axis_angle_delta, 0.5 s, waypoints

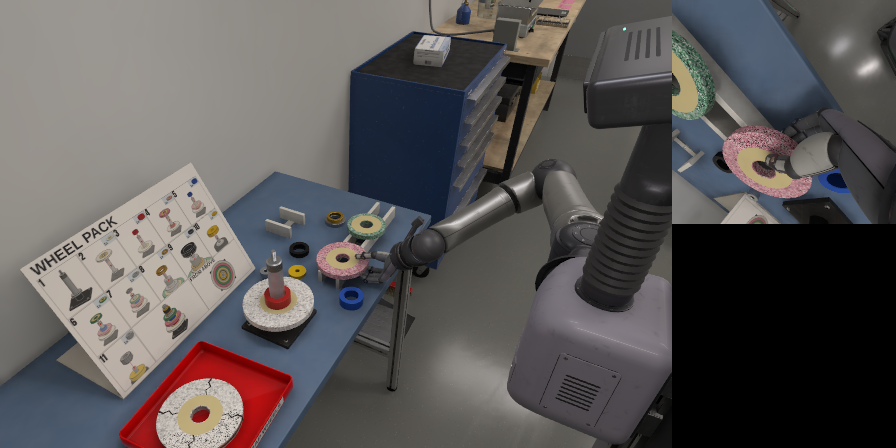R 514 -260 44, 99 0 -11, -11 0 -99, 12, tips 13 29 105, 18 54 106, 3 54 106, -11 53 103. Base. Camera 141 559 806, 38 -71 -59, -88 -47 0

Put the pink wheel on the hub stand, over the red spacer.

position: -0.1 0.0 2.7; rotation: 0.02 -1.00 -0.01 11.8; gripper: 0.0; thumb: 0.3 2.5 -1.2; index: -0.1 -1.7 -0.6; middle: 0.0 -1.0 -0.4; ring: 0.1 -0.7 -0.3
base: 0.0 0.0 0.0
